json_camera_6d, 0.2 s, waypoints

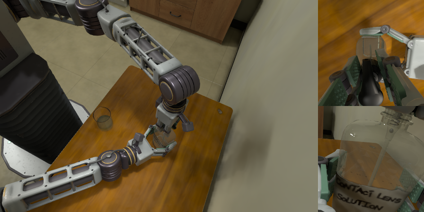R 22 120 728, 77 -31 55, 56 73 -38, 80. L 27 69 638, -9 51 85, -61 65 -45, 26. Camera 1524, 8 -51 -85
{"right": {"position": [0.022, 0.120, 0.728], "rotation": [0.285, -0.609, -0.740, 0.565, 0.731, -0.384], "gripper": 0.080}, "left": {"position": [0.027, 0.069, 0.638], "rotation": [0.785, 0.563, -0.258, -0.613, 0.647, -0.454], "gripper": 0.026}}

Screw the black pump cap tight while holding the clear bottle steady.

{"right": {"position": [0.021, 0.124, 0.732], "rotation": [0.292, -0.613, -0.734, 0.565, 0.730, -0.384], "gripper": 0.074}, "left": {"position": [0.028, 0.069, 0.638], "rotation": [0.727, 0.620, -0.296, -0.681, 0.593, -0.429], "gripper": 0.042}}
